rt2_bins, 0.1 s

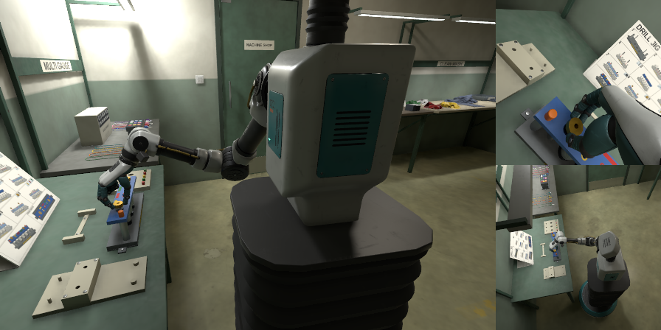R 489 -351 135, 0 -1 -100, 92 38 0, 22, tips 16 28 125, 24 65 125, 6 66 125, -10 43 55, -22 42 51. Base. Camera 198 424 555, -16 -91 -38, -98 18 0

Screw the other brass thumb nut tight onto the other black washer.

0 129 133 128 128 128 133 191 128 125 128 127 130 128 128 130 128 128 128 128 128 128 128 128 128 128
